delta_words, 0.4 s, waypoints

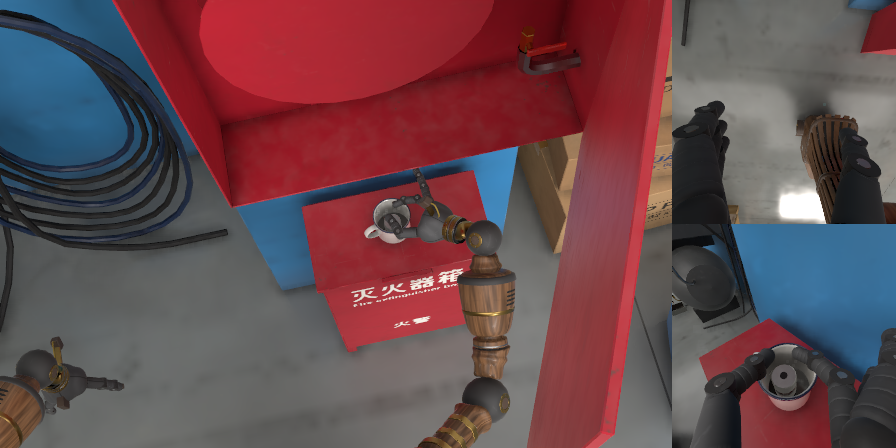R -68 1810 765, -80 38 46, 50 0 87, 19, tips 0 -20 145, 23 102 129, 0 17 147, -23 100 132. L -749 1792 365, 0 100 0, 98 0 18, 126, tips 0 76 145, 23 -74 147, 0 -74 147, -23 -74 147. Camera 1929, -10 92 38, 99 11 0

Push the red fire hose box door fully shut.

R right 31 up 40 near 20 tipnear 6 ccw 1 tipleft 7 close 13t500506499i500501500m500494500r500503497 L right 0
